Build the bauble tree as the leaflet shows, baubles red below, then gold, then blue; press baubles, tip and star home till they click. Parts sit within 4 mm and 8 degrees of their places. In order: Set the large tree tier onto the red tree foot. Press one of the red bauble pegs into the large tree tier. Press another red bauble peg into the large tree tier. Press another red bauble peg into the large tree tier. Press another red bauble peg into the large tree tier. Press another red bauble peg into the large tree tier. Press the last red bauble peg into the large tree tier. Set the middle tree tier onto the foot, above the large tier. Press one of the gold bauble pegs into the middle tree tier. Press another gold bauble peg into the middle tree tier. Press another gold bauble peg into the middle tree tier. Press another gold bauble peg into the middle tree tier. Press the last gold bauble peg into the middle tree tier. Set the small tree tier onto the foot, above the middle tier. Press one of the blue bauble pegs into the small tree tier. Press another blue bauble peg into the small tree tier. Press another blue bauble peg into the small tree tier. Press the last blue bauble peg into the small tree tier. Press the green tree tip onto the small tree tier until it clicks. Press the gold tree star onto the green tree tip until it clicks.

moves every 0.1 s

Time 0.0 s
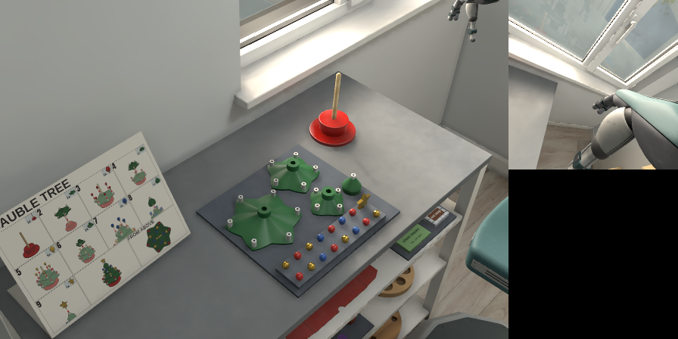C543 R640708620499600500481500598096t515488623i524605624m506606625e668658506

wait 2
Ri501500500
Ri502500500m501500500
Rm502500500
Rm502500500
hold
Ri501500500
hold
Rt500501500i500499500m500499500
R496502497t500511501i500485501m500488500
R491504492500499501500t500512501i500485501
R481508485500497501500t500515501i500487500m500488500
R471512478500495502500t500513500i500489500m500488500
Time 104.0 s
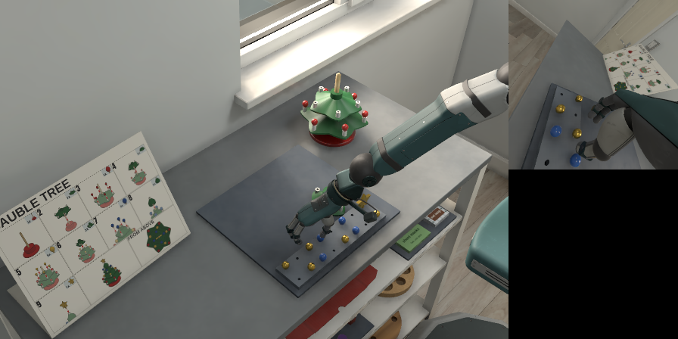C543 R530776490498599512402500480046t515516624i524577625m507578626e627669496

hold
hold
hold
R508501503t500510500i500492500m500490499
R518502505500501500500t500503500i500500501m500498499
R530503508t500510499i500497500m500495499
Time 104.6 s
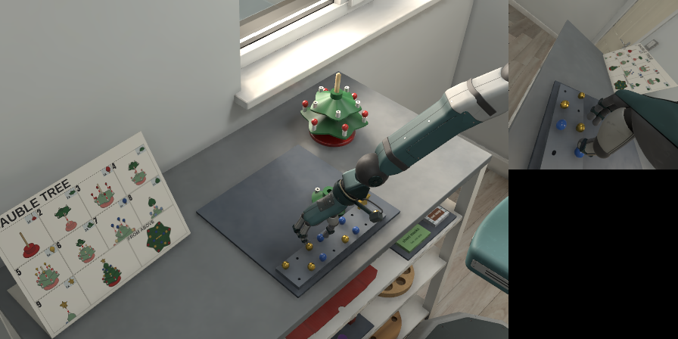C543 R533777491498599512402500481036t515522624i524573625m507572625e629667496

R539503511500502500500t500503500i500496500m500495500
R543504512500502500500m500496500
R540506511500502500500t500502500i500496500m500496500
R527511508500502500500i500496500m500497500
R513515505t500506499
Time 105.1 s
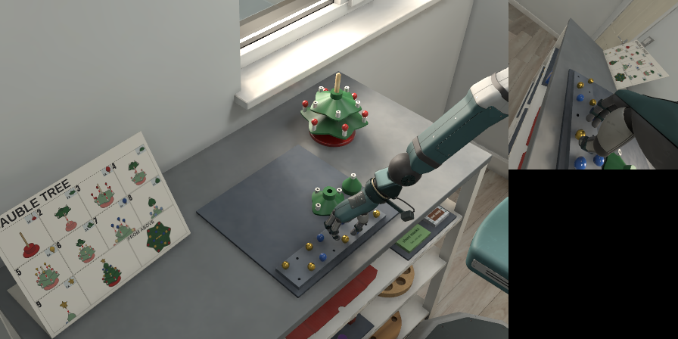C543 R552781496497599512401499484026t515526624i524568625m507567625e641662497

R504516502t500501500
R501513501500500499500t500505499i499498499m500498499
R501508500t500497501i500501500m500501500
Rt500504499i500497499m500497499
R500500500t501510497i500495499m500495498
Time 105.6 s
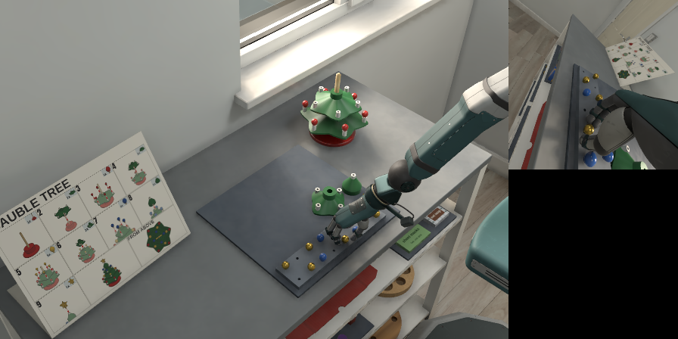C543 R553785496498599512401500485020t516530623i524565624m507565624e637664497

Rt501514496i499493498m499493498
Rt499495501i500502501m500503501
Rt499491503i500504502m500505503
Rt499490503i501505502m500506502
Rt500496502i500502501m500502501
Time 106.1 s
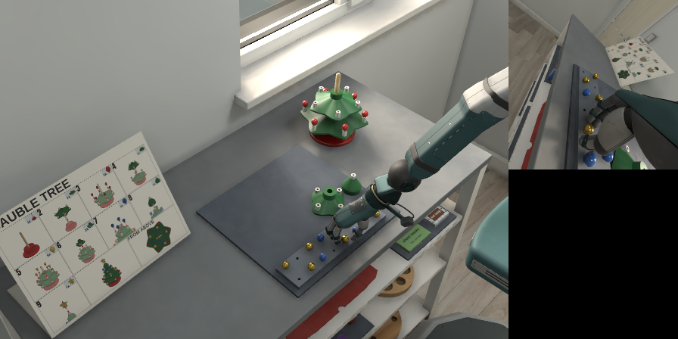C543 R553785496498599512401500485026t515526625i524567626m506568626e637664497

Rt500499500
Rt500501500
Rt500501499i500499499
R499500500
Rm500499500
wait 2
Rt500504500i500496500m500494499
hold
Rt500504500m500495500
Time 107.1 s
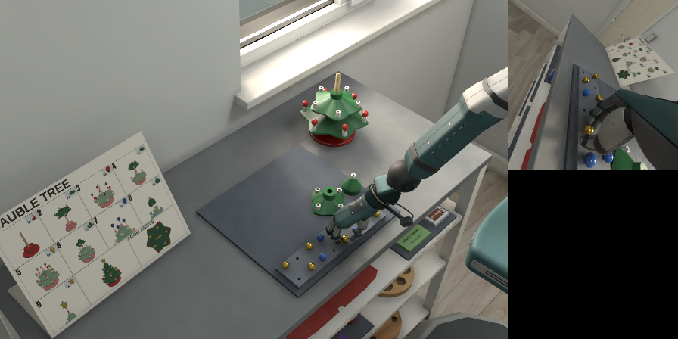C543 R553785496498599512401500485018t515530624i524563625m506562625e637664497

Rt500504500i500496500m500496500
Ri500496500m500496500
Rt500499500i500496500m501500500
Rt500503499i500499500m500498499
Rt501512497i499497499m500495498
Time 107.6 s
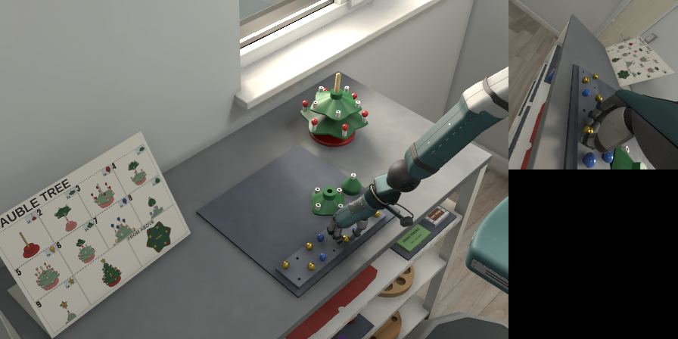C543 R553785496498599512401500485014t515531624i524560625m507560625e637664497

Rt502519494i499494497m499491496
Rt501515496i499494498m499493497
R500496501i499493498m499492497
R500488501
R497479509500502500500
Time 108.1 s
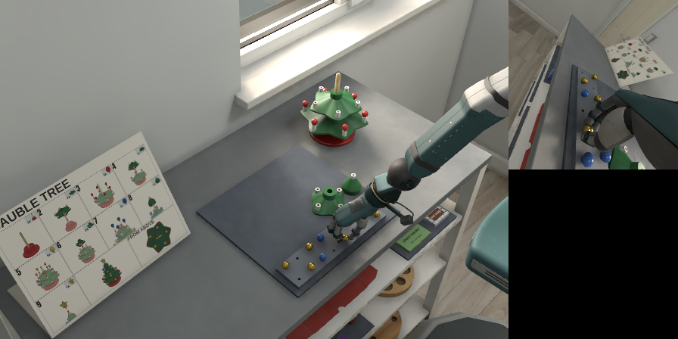C543 R553783496498599512401500485010t516534624i524559625m506558625e639663497

R493475522500505500500m500493497
R487476537500509500500
R484481548500511500500
R483484553500512500500t501516494i498493497m500492496
R483486556500512500500t501518494i498492497m500491496
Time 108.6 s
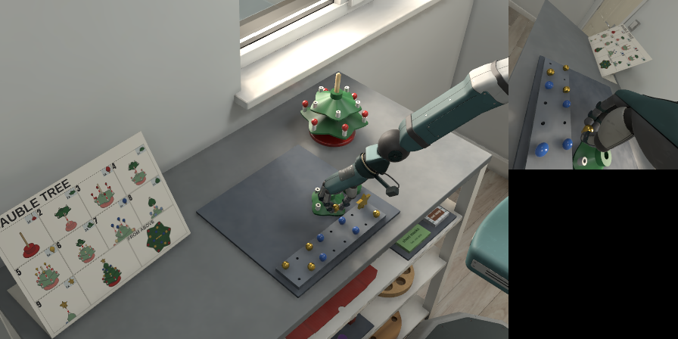C543 R547773512500599512400500498010t516534624i524559625m506558625e642662502

R483486557501511500500t501520493i498491497
R483487558501510500500m499490496
R483486557501510500500m499490495
R483486557500510500500t501519493
R483486557500509500500
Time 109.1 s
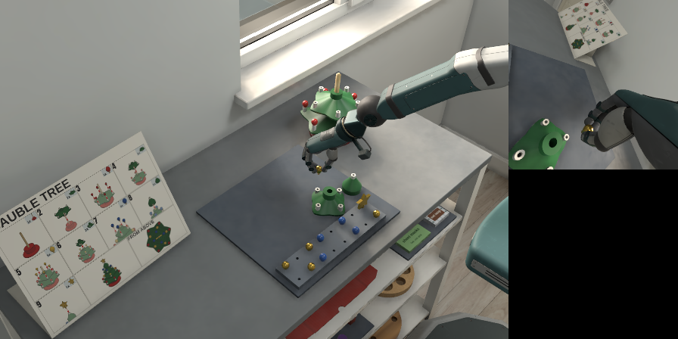C543 R537765542503599511402500519009t516534624i523559625m506558625e636665509

R483486557501509500500
R486486557501508501500
R489486557501508501500
R493485558500509500500
R496485559500509500500
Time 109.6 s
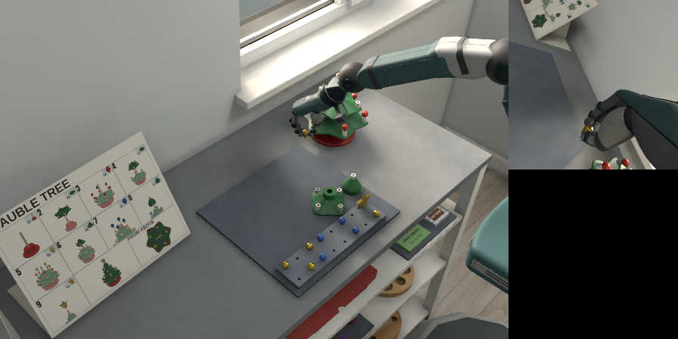C543 R530758571505599511406501534009t516534624i523559625m506558625e628671520

R502485558501509501500
R508485557501509501500
R513485556501509500500
R518486555501509500500
R523486554501509500500
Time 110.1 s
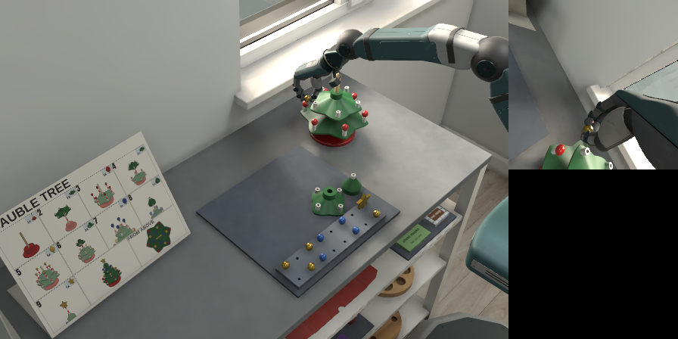C543 R535750600506599510413500548009t516534624i523559625m506558625e627677531

R526486552501509500500
R525492549500508500500
R522504544500508500500
R516513532500506500500
R509517517
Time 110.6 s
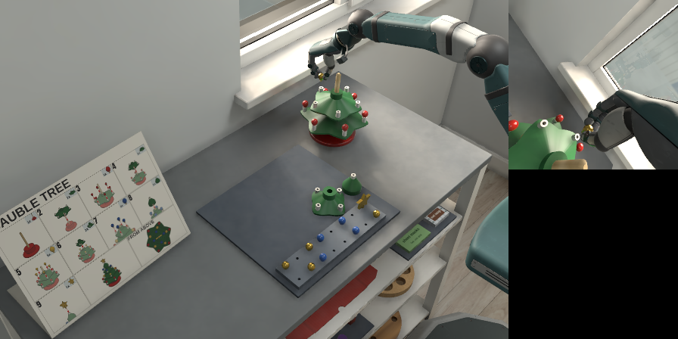C543 R546749622508599509420501560009t516534624i523559625m506558625e628682540

R503513506
R502508501
hold
hold
hold
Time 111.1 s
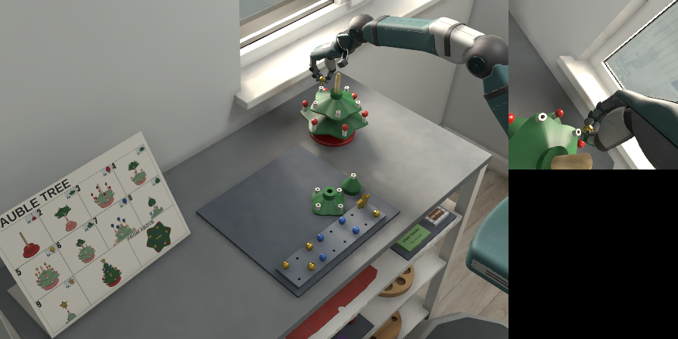C543 R547753624508599509421500561009t516534624i523559625m506558625e628683541

hold
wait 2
R498504500
R497508500
R498510500
R500508500
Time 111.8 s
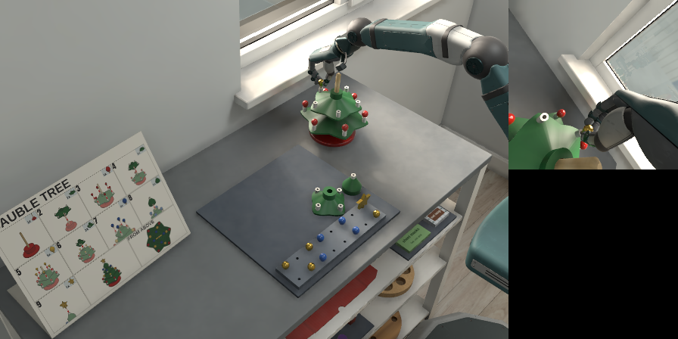C543 R546756624507599509421500561009t516534624i523559625m506558625e627684542

R500505500
hold
hold
R500502500
Rt500522491i498489496m499489495
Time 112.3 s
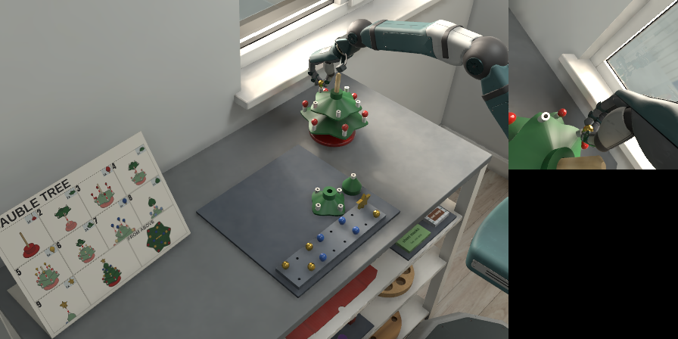C543 R546756624507599509420500561009t516534624i523559625m506558625e627684542

R500504500t501525489i498488495m499488494
R500506501t501526489m499487494
R500508501
R500509501i498488495
R500509500
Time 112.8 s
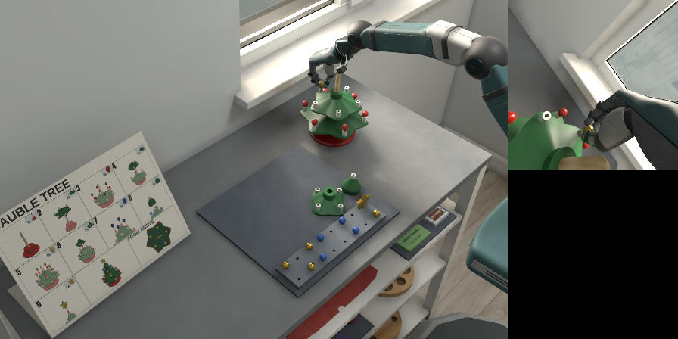C543 R546757623507599510421500561009t515534624i524558625m506558625e627684542

R500510501
R499508501
hold
hold
R500504500t501514496i499494498m500493497
R500502500t501500500i500500501m500499500
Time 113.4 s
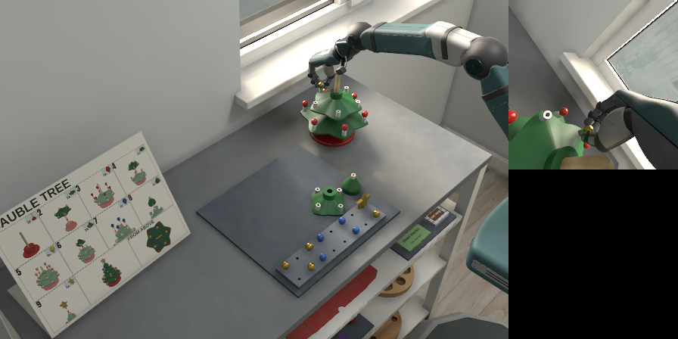C543 R546758624507599510421500561009t515534624i524558625m506558625e627684542

R500500500t500498500i500502500m500502500
R500498500t500496500i500504500m500504500
R500491500t500495500i500507500m500508500
R499482498500499500500t500495500i500507500m500507500
R497470494i500504500m500504500
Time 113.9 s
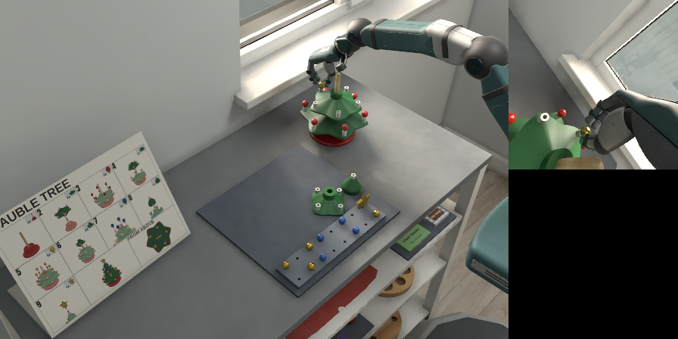C543 R546754623508599509420500560022t515528624i524565625m506566625e627683541

R495465486500498500500t500499500i500501500
R491479470500495500500
R486498455500493500500m501500500
R484511448500492500500
R485514446500491500500
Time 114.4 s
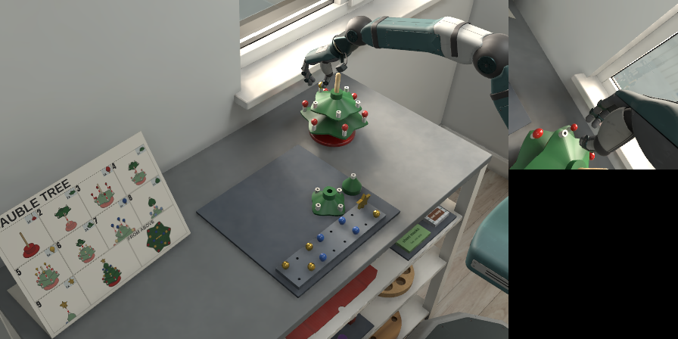C543 R540747607506599511415500553024t515527624i524566625m507567625e629676532

R487515445500491500500
R488515444500491500500
R489515444499491500500
R491514444499491500500
R493514443499491500500
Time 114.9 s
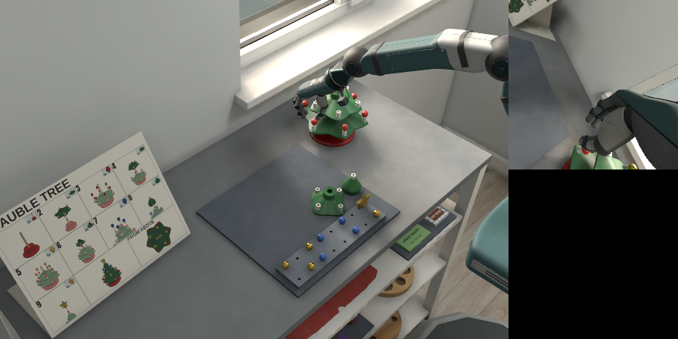C543 R535755579504599512408500538024t515527624i524566625m507567625e631671521

R494515442499491500500
R495515443500490500500
R496515443500490500500
R497514443499490500500
R497514442499490499500
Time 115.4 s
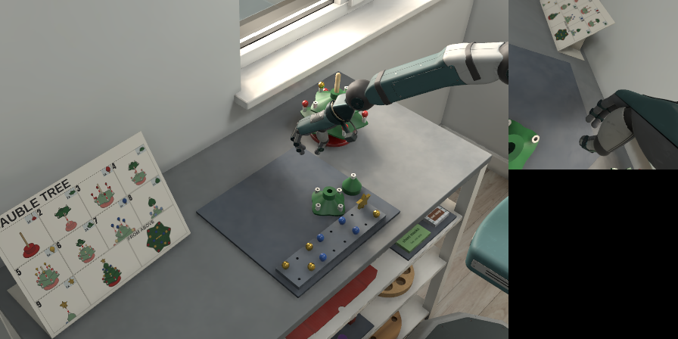C543 R533763550502599512402499522024t515527624i524566625m507567625e632668512

R497515442499489500500
R497515442500489500500
R497515442500489500500
R497515442499489500500
R498515442499489500500
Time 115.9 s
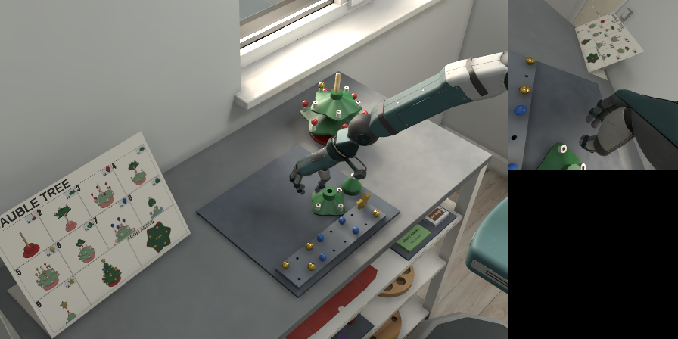C543 R531770521500599513400500502024t515527624i524566625m507567625e631667505

R498514442499489500500
R498514442500489500500
R498515444500489500500
R498519454500491500500
R499521467499494500500
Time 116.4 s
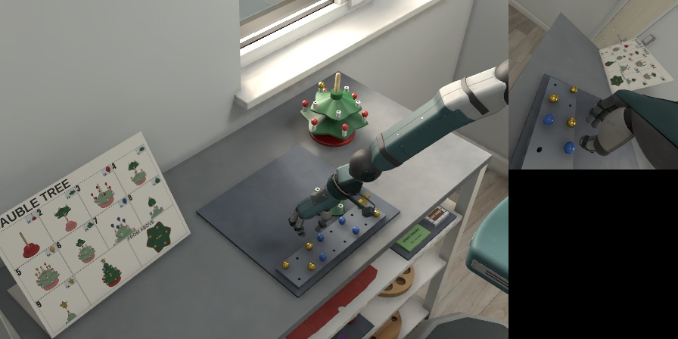C543 R530779495498599513401500483024t515527624i524566625m507567625e626669497

R499520481499497500500
R500516492
R500509498
hold
hold
hold
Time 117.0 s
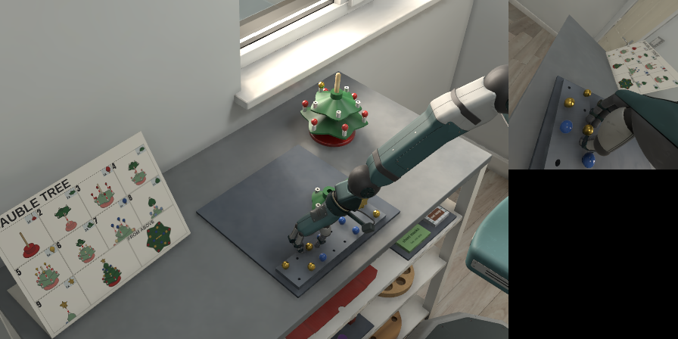C543 R529785490498599512402500480024t515527624i524566625m507567625e622672495

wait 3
Rt500505500i500496500m500495500
hold
Ri500495500m500494500
Rt500504500i500495500m500494500
Rt500504500i500495500m500494500
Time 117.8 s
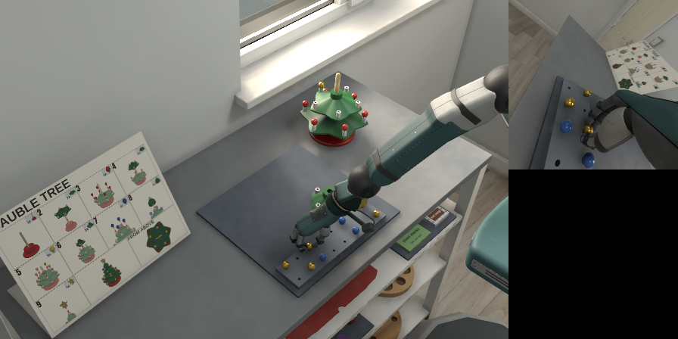C543 R529785490498599512402500480014t515532624i524561625m507560626e622672495

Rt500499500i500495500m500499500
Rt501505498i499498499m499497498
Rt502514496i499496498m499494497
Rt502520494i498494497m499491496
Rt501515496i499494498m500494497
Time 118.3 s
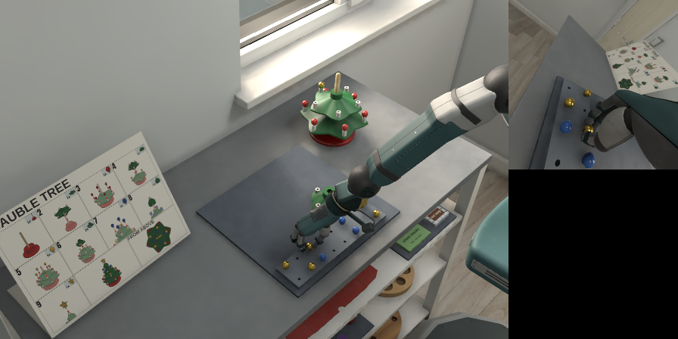C543 R530785490498599512402500480010t515534624i524560625m506558625e622672495

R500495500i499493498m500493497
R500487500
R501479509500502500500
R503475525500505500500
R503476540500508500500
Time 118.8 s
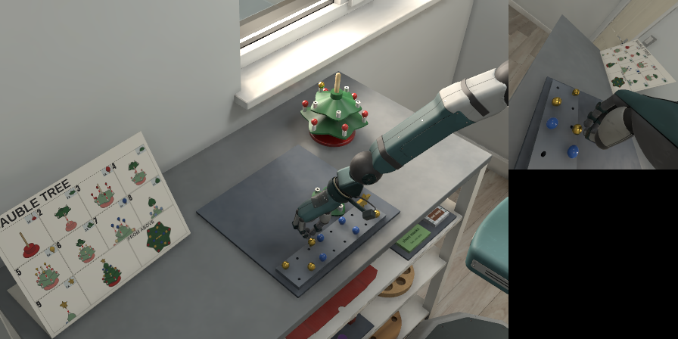C543 R530777496498599512401500485000t516544621i523554624m506553623e627669497

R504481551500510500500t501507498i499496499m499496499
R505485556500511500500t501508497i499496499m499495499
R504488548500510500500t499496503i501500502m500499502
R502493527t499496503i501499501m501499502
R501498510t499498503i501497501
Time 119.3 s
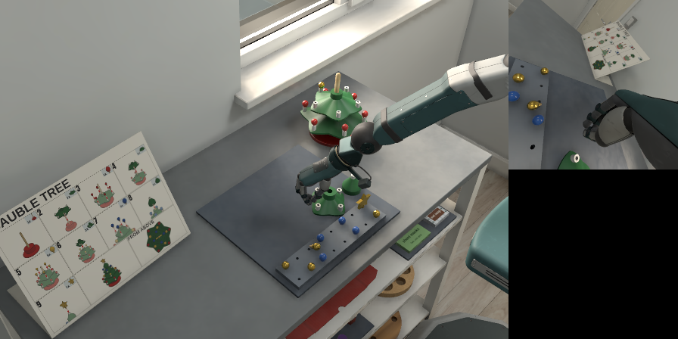C543 R532770516499599512400500500000t515542624i524554625m506552625e632666503

Rt500500501i500498500m501500500
Rt501509497i499495498m499495498
Rt502517493i497491497m499491496
Rt501514494i498493497m499492496
R500500499t501509496i499495498m500495497
R501501496501498502500t500501498i500501499m500502499
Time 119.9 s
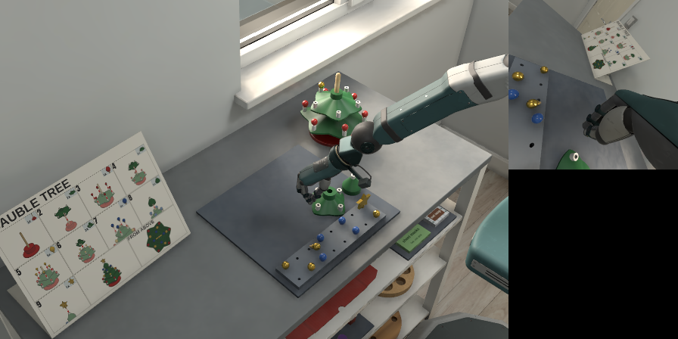C543 R532770516500599512400500499000t516544624i524551625m506549625e632666503

R502502492503495503500t500490500i501510501m500512501
R503503488506491505500t499484501i501515501m500517501
R504504484508488507500
R504505480509487509500i499507500m500507500
R504506478509487510500
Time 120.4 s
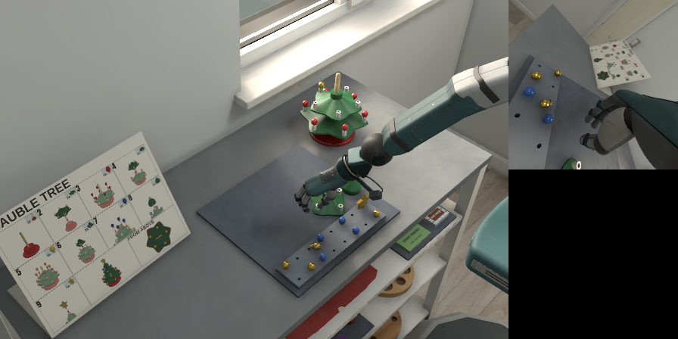C543 R533772510487597522402490483022t515529624i525565626m507566625e634665501

R505507478509487510500
R505507478509487510500
R505507478510487510500
R505507478510487510500
R505507478510488510500
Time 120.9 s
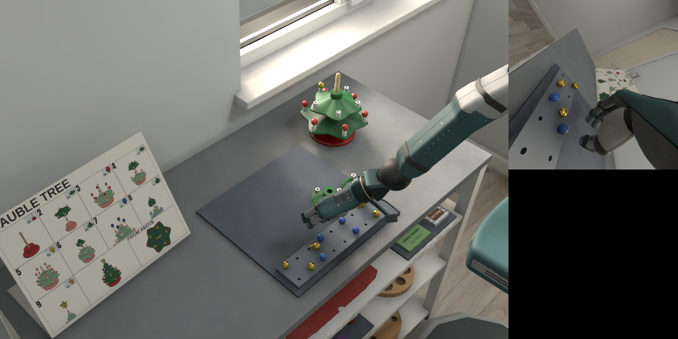C543 R534775501466588532411480460024t515527624i524566626m507566625e634665498

R505507478510488510500
R505507480509489510500
R504506482508491509500
R503504487506494506500
R502503491504496504500
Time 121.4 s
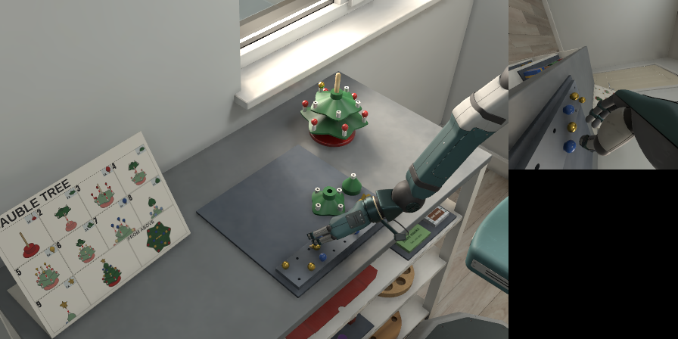C543 R536778491445575537424474440024t515527624i524566626m507566625e630667494

hold
hold
hold
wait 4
R500503499502499500500
R500507499505497501500
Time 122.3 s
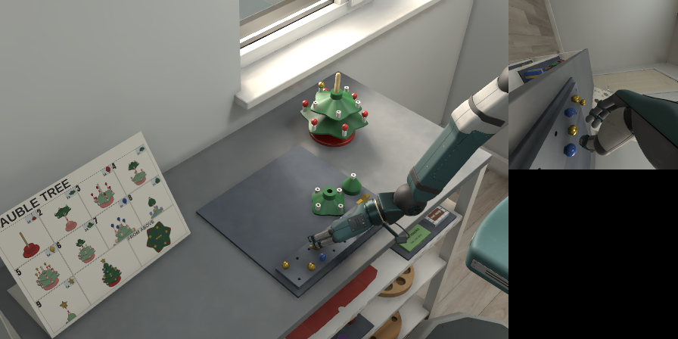C543 R536778490443573538426474438024t515527624i524566626m507566625e628668494

R499511499508496501500
R499514499508495501500
R500515499506497501500
R501514500503498500500
R501509500
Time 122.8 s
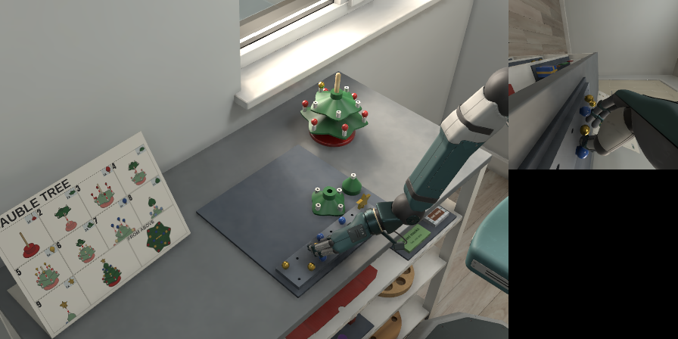C543 R536785489439568542431481431023t515528624i524566626m507566625e622672493

hold
R500501500500500500500t501499500
hold
hold
Rt502499501
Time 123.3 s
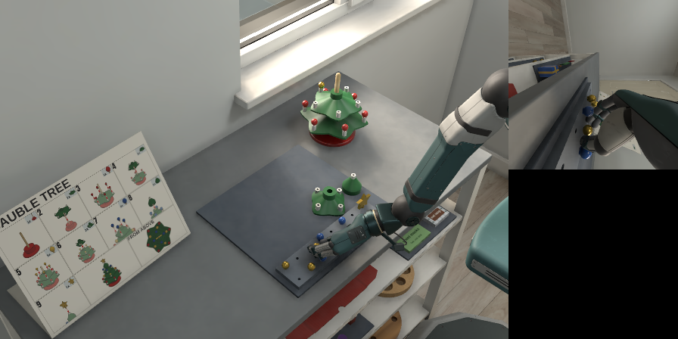C543 R536786489439567542431481431023t514528624i524566626m507566625e622672493

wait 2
Rt503498500
hold
Rt502504500i500494500m500495500
Rt501504500
Ri500494500m500495500
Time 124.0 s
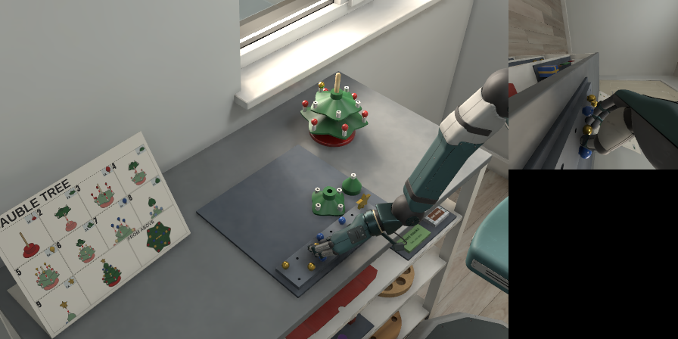C543 R536786489439567542431481431017t515530624i524563626m507563625e622672493

Rt500504500i500493499m500495500
Rt500504500i500493499m500495500
Rt500499500i500492499m500495500
Rt500504499i500496499m500498499
Rt501513496i499493497m499496497
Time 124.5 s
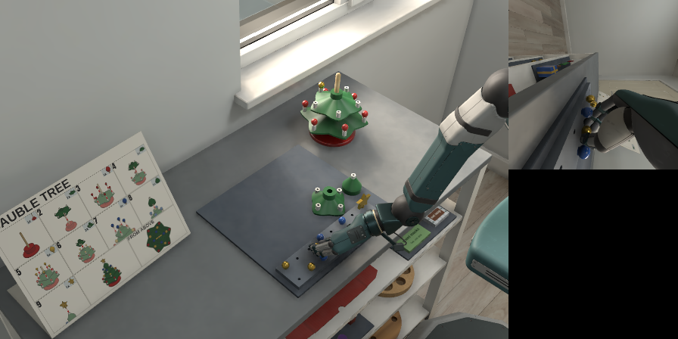C543 R535785489439567542431480431012t515531625i524559626m507558626e622672493

Ri498493497m499495497
Rt501510497m500496498
R501501501t500510497i499492497m500495498
R501494501i499491497
R500487501499501499500t500512496m500494497
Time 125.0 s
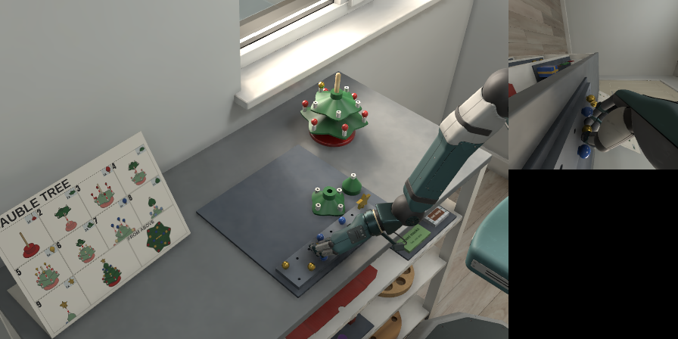C543 R536785489439568542431481431009t515534624i524559626m506558625e622672493

R498483501494504497500t501514496i498490497m500492497
R497486501489506494500t501513496i498491497m500493497
R496489501487508492500m499493497
R497492501486509491500
R497494502486510491500
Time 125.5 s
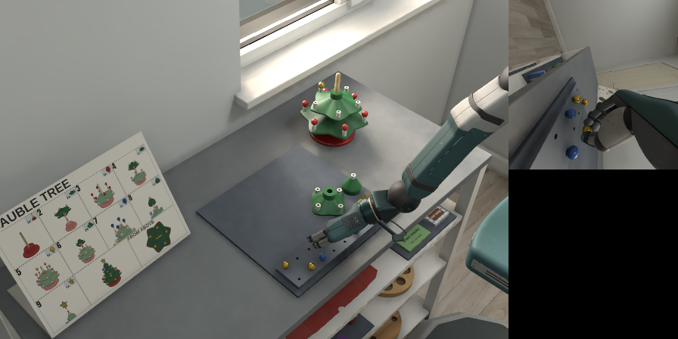C543 R535779489452580535421477443009t515534624i524558626m506558625e630667494

R496495502486511491500
R496496502486511492500
R496497501487511492500
R497498502487511492500
R496497502487512492500
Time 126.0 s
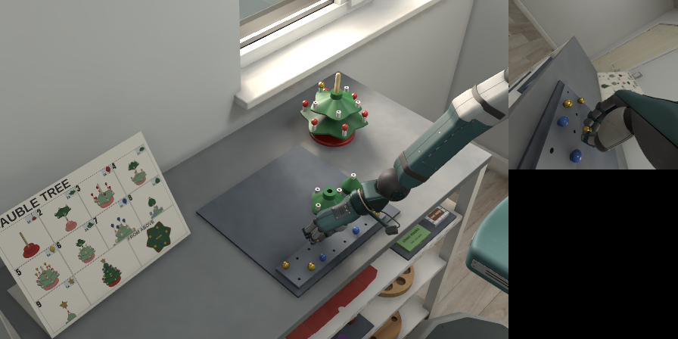C543 R534778490470593521409479465009t515534624i524558626m506557625e631666495

R496498502487512492500
R496498502488512492500
R497499502488513492500
R497499502488513492500
R497499503489513492500
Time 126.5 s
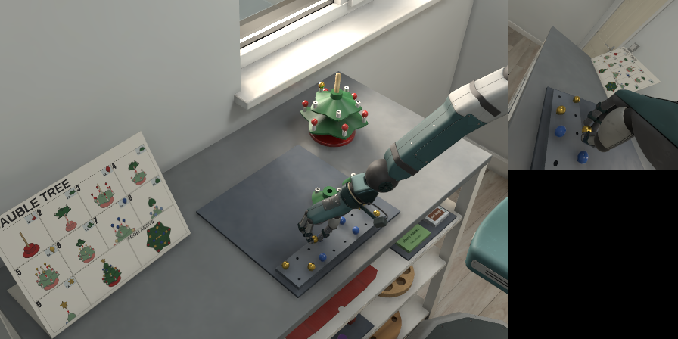C543 R533777490486599506402486489009t515534624i524558626m506557625e630667496

R496499503489514493500
R496500502489514493500
R497500502490514492500
R497500503490514492500
R497500503490515493500
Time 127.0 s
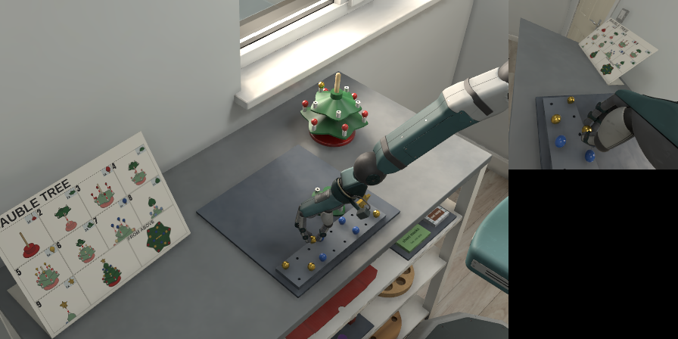C543 R531777490499599486402502518009t515534624i524558626m506557625e628668497

R498501503490515493500
R497501502491515493500
R497502502491515492500
R497502502492515493500
R498503502493515493500t500514495m500495498
